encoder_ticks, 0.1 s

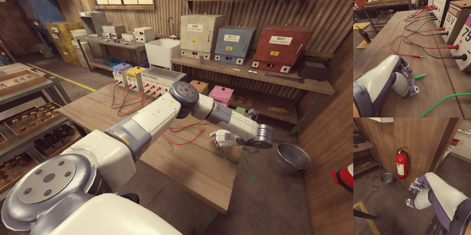R joints 112 66 -88 126 -116 95 -58, 525 -289 303, 42 28 -86, 55 -84 0, 22, tips 15 29 124, 21 65 126, 4 65 125, -12 66 122, -28 68 109. L joints 88 10 -112 76 -109 108 16, 597 148 25, 45 23 -86, 48 -88 1, 12, tips 17 -28 106, 17 -66 108, 6 -44 74, -10 -40 66, -21 -40 59. Torso joints 668. Base. Head 39 41. Camera 116 52 547, 59 47 -66, 62 -78 0
3327,2804,1044,3482,733,3126,1385,22,15,29,124,21,65,126,4,65,125,-12,66,122,-28,68,109,3044,2165,777,2914,804,3280,2224,12,17,-28,106,17,-66,108,6,-44,74,-10,-40,66,-21,-40,59,668,0,0,2048,2488,2517

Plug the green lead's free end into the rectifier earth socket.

3325,2805,1043,3483,731,3125,1387,21,15,28,124,21,65,126,4,65,125,-12,66,122,-27,68,109,3046,2159,764,2914,819,3279,2234,11,17,-28,106,18,-66,107,6,-44,74,-10,-40,66,-21,-40,60,669,0,0,2048,2488,2517
